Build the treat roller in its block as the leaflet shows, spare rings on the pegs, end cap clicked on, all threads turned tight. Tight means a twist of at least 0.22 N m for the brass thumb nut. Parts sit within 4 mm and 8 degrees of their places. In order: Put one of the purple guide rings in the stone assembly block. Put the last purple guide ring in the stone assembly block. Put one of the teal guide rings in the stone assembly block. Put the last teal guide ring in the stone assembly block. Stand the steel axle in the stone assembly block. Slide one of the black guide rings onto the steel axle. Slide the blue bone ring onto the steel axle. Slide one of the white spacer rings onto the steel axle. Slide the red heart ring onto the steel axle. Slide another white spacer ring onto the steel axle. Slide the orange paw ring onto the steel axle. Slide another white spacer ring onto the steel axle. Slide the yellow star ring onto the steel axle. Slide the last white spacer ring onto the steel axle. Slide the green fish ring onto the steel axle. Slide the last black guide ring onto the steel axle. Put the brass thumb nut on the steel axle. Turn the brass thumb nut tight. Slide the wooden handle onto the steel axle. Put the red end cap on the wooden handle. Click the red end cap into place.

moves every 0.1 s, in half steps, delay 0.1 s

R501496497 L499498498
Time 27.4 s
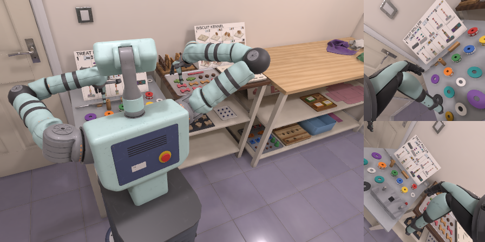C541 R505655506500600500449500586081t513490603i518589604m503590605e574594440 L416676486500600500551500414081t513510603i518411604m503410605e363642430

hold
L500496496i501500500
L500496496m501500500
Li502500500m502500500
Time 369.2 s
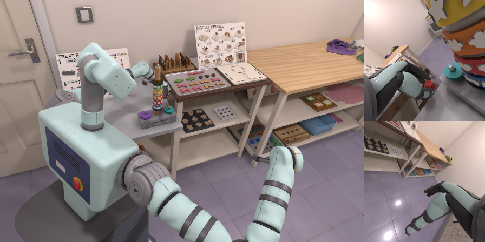C541 R595671377500600500563500578081t513490603i518589604m503590605e547652299 L490706542516598488402515488015t512477605i521449606m505450605e406672496

L468396488499506498500
L469396490
L469398490498504501500
L471398489498506501500
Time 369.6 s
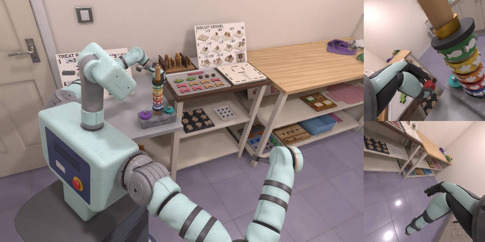C541 R595671377500600500563500578081t513490603i518589604m503590605e547652299 L483684539517598488402516490015t512477605i520449606m505450605e398663499

L472398486
L474398482499504498500
L482398476500506500500
L492402465500506500500
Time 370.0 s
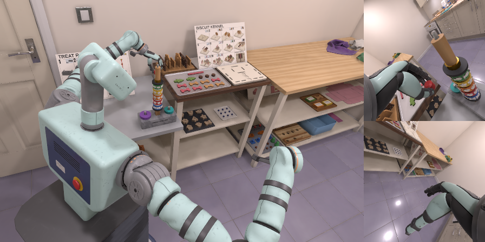C541 R595671377500600500563500578081t513490603i518589604m503590605e547652299 L478662536516598487401515494015t512477605i520449606m505450605e395652501

L507410455
L515422453498504501500
L516440459
L513460470499502498500
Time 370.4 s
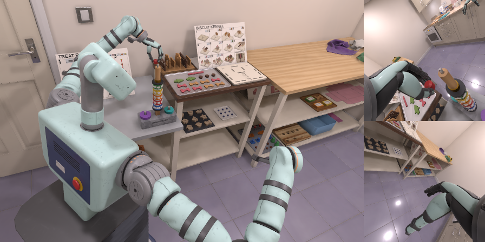C541 R595670377500600500563500578081t513490603i518589604m503590605e547652299 L479642527515598487401515497015t512477605i520449606m505450605e397642502

L506480485
L498494496
hold
hold
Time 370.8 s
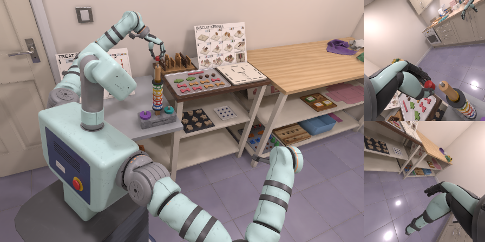C541 R595671377500600500563500578081t513490603i518589604m503590605e547652299 L481638523515598486401515498015t512477605i520449606m505450605e399639501

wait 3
L497498499
hold
hold
L500500484497500499500
L502502470495500496500
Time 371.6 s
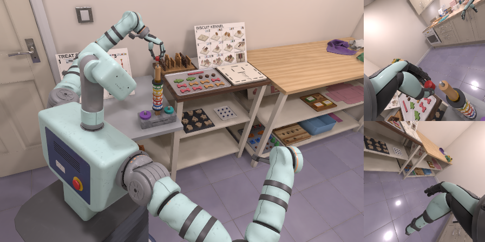C541 R595671377500600500563500578081t513490603i518589604m503590605e547652299 L481638523516598486401515498015t512477605i520449606m505450605e399639501

L501502472495500496500
L498502480
L499508489
L498512496499502498500
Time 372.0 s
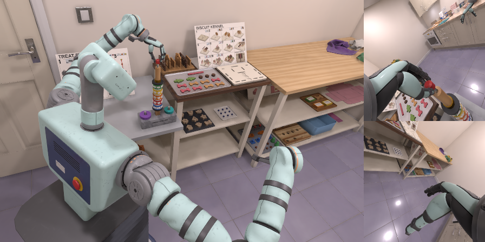C541 R595670377500600500563500578081t513490603i518589604m503590605e547652299 L482639518518597483402517497015t512477605i520449606m505450605e396641501

L497514499
L497516499
L497510499
hold
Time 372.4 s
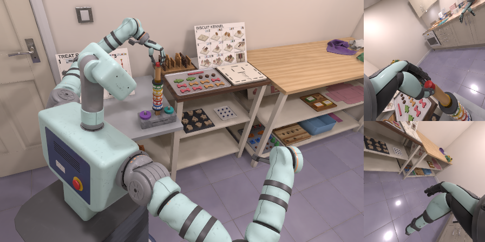C541 R595670377500600500563500578081t513490603i518589604m503590605e547652299 L482643517518597483402518498015t512477605i520449606m505450605e395644502

hold
Lt501495499i499504499m500501500
Lt501500500i500500501m500501500
Lt500501500i500499500m500499500
Lt500502500i500498500m500498500
Lt500502500i500498499m500497500
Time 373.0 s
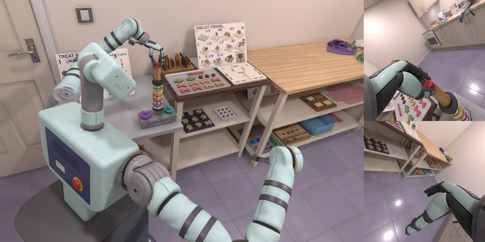C541 R595671377500600500563500578081t513490603i518589604m503590605e547652299 L482643517518597483402518498017t513479605i521448607m505449606e395644502

Lt500503500i500497500m500497500
Lt500507500i500490499m500490500
Lt500508499i500489499m500489499
Lt500504500m500491500
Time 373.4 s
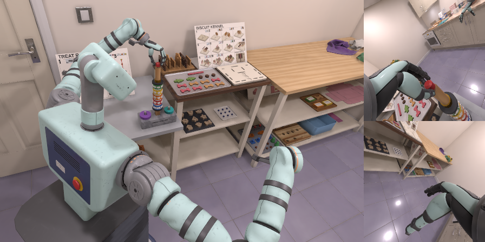C541 R595671377500600500563500578081t513490603i518589604m503590605e547652299 L482643517518597483402518498025t513482605i520444606m505445606e395644502

Lm500495500
Lt500499500
hold
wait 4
L496494497502498504500
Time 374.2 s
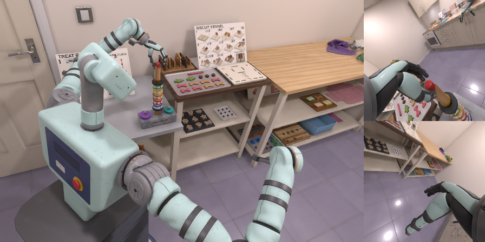C541 R595671377500600500563500578081t513490603i518589604m503590605e547652299 L482643517518597483402518498037t513485604i520435605m505436605e395644502

L496488497508498507500
L498480496514498513500
L497476495520498519500
L497476495520498519500
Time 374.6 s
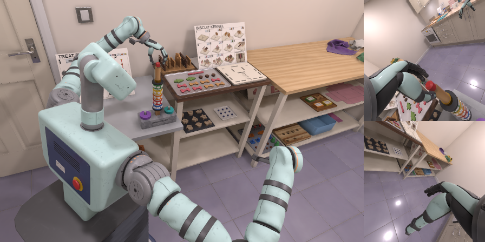C541 R595670378500600500563500578081t513490603i518589604m503590605e547652299 L482641517513599488401512498037t513485604i520435605m505436605e396640501

L498480496515500515500
L498486496509500509500
L496492497505500504500
hold
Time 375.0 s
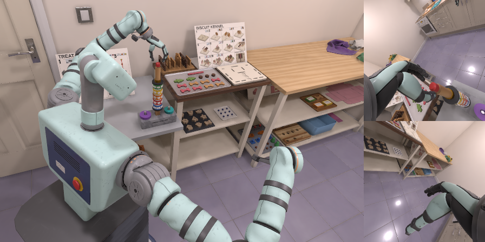C541 R595671377500600500563500578081t513490603i518589604m503590605e547652299 L482637517501600500400501498037t513485604i520435605m505436605e400634501

hold
hold
Lt500495500i499505500m500505500
hold
Lt500495500i500505500m500505500
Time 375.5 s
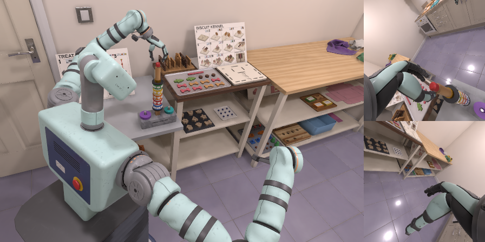C541 R595671377500600500563500578081t513490603i518589604m503590605e547652299 L481637517500600500400500498034t513484605i520437605m505438605e400634501

Lt500496500i500505500m500505500
Lt500496500i500505500m500505500
Lt500496500i500505500m500505500
Lt500496500i500505500m500506500
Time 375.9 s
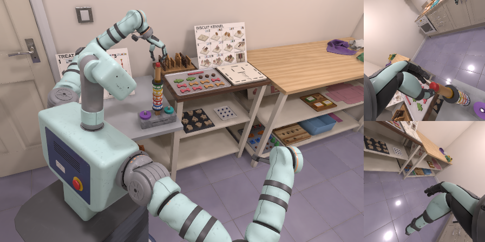C541 R595671377500600500563500578081t513490603i518589604m503590605e547652299 L481637517500600500400500498023t513479605i520444605m505444606e400634501

Lt500496500i500505500m500506500
Lt500496500i500505500m500506500
Lt500495500i500505500m500505500
Lt500495500i500505500
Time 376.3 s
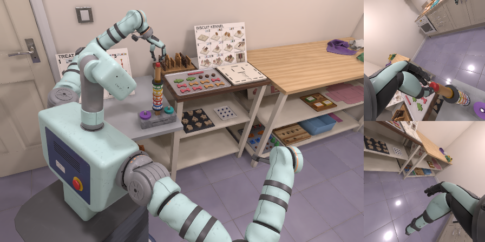C541 R595671377500600500563500578081t513490603i518589604m503590605e547652299 L481637517500600500400500498012t513474605i520449605m505451606e400634501

Lt500495500
Lt500496499i500502499m500503499
Lt501488496i499506498m500506497
Lt500499500i500501500m500500499
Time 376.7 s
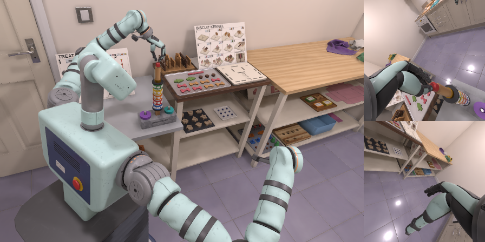C541 R595671377500600500563500578081t513490603i518589604m503590605e547652299 L481637517500600500400500498003t513469604i520454605m505454605e400634501

Li500499501m500498501
hold
hold
hold
L497502499
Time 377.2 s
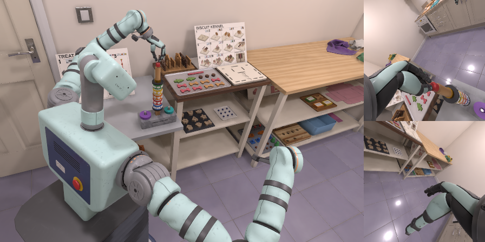C541 R595671377500600500563500578081t513490603i518589604m503590605e547652299 L481637517500600500400500498002t513468604i520454605m505453606e400634501

L497506499
L497508499
L497508499
L497510499
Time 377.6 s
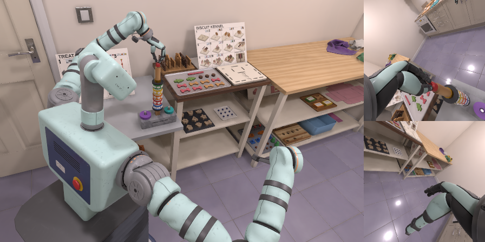C541 R595671377500600500563500578081t513490603i518589604m503590605e547652299 L482639517500600500400500498002t513468604i520453605m505453605e400635501

L496512500
L496516502
L496518502t500499500
L496518502m500497502
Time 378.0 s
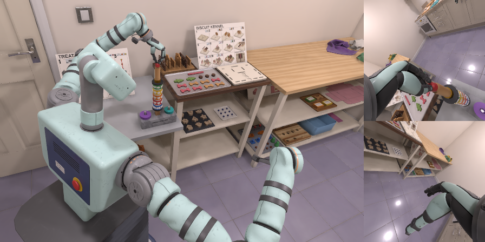C541 R595671377500600500563500578081t513490603i518589604m503590605e547652299 L482640517501600501400501498002t513469605i520453605m505456603e399635501

L497520504m500496503
hold
hold
L499514503t500505500i500494500m501489504
L497506504t500513500i500488500m501481503
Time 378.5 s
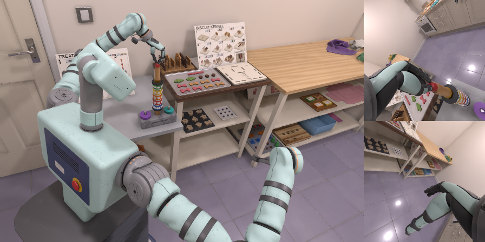C541 R595671377500600500563500578081t513490603i518589604m503590605e547652300 L481640516501600501400501498002t513469605i520453606m505455603e399636501

L497498504t500518500i500487500m501476503
L498492501t500516500m500475503
L496490497t500506500m500481501
L496490497t500499500m500497500
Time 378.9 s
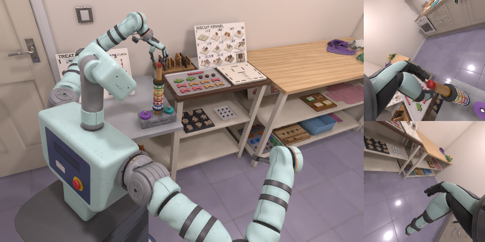C541 R595671378500600500563500578081t513490603i518589604m503590605e547652299 L482639517500600500400500498035t512484604i520440606m506432606e400635501

Lm500508499
Lm500511500
hold
Lm500504500
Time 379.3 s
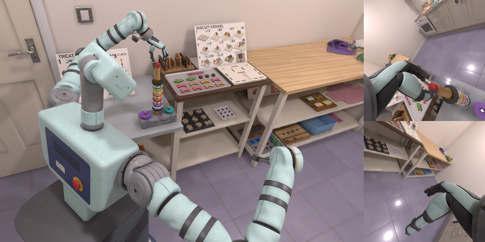C541 R595670377500600500563500578081t513490603i518589604m503590605e547652299 L482638517500600500400500498031t513482605i520440606m506437606e400634501

L497506499
L496516497
L496516500
L496512500
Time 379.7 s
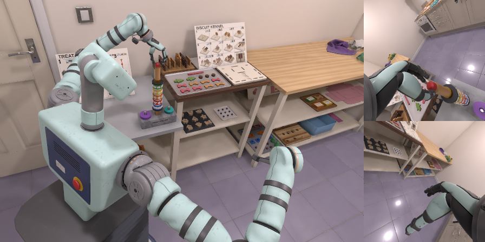C541 R595670377500600500563500578081t513490603i518589604m503590605e547652299 L482641517500600500400500498030t513482605i520440606m506439606e399635501

L497508499
L497506499
hold
hold
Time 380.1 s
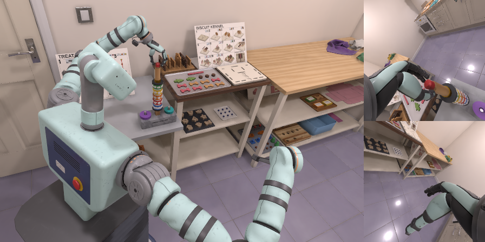C541 R595670377500600500563500578081t513490603i518589604m503590605e547652299 L481643517500600500400500498030t513482605i520440606m506439606e398637501

hold
Lt500495500i500506500m500506500
hold
Lt500495500i500506500m500506500
Lt500495500i500506500m500506500
Lt500496500i500506500m500506500
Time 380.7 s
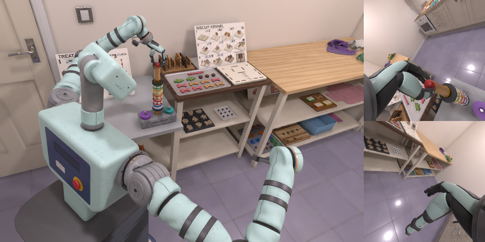C541 R595670377500600500563500578081t513490603i518589604m503590605e547652299 L481643517500600500400500498020t513478605i520445606m506445606e398637501

Lt500501500i500501500m500506500
Lt500494498i499505498m500503498
L497498499t502481494i498510497m499508496
Lt503470488i498514495m499512493
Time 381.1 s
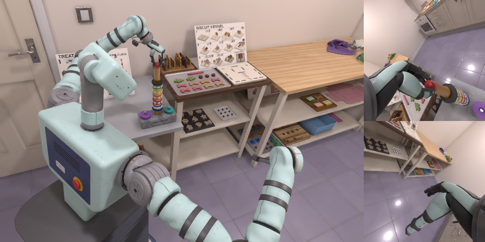C541 R595671377500600500563500578081t513490603i518589604m503590605e547652299 L481643517500600500400500498017t513478605i520447606m506449606e398637501

Lt503471488i498514495
Lt503471488i498515494m499513493
Li497516494
Lt504471487m499514493
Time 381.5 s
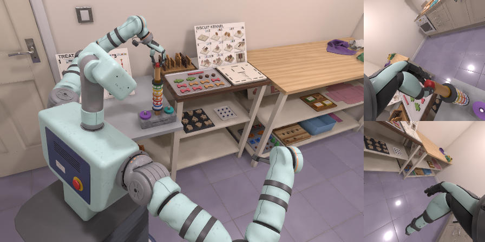C541 R595670377500600500563500578081t513490603i518589604m503590605e547652299 L482643517500600500400500498014t513475604i521448606m505450605e398637501

Li496516493
Lt504470487i496517493
Lt504470486i496518492
hold
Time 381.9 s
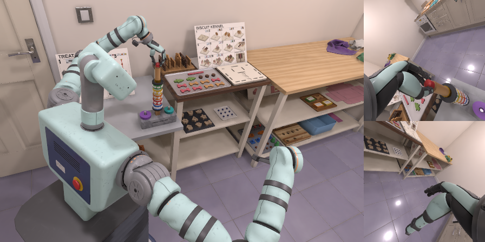C541 R595671377500600500563500578081t513490603i518589604m503590605e547652299 L482643517500600500400500498013t512474604i521448606m504451605e398637501

L497496499
L497492499
L497490499
hold
hold
